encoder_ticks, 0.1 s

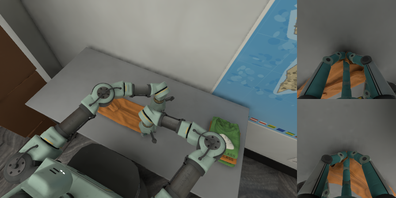R joints 96 25 -103 113 -118 91 134, 438 -68 29, 3 2 -100, -29 96 1, 1, tips 0 -7 147, 6 4 148, -10 5 145. L joints 97 -8 -113 51 -97 93 -77, 577 -63 30, -3 2 -100, -23 -97 -1, 2, tips 0 8 147, 7 -5 148, -10 -6 146. Torso joints 209. Base. Camera 146 -188 888, 49 21 -85, 43 -90 3
3145,2328,872,3333,705,3087,3575,1,0,-7,147,6,4,148,-10,5,145,3147,1960,767,2623,945,3111,1176,2,0,8,147,7,-5,148,-10,-6,146,209,0,0,2048

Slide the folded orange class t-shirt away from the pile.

3180,2308,894,3327,736,3118,3569,26,0,17,130,-24,-14,121,15,-9,126,3183,1983,773,2648,958,3139,1159,26,0,-17,131,-23,14,121,17,10,125,209,0,0,2048
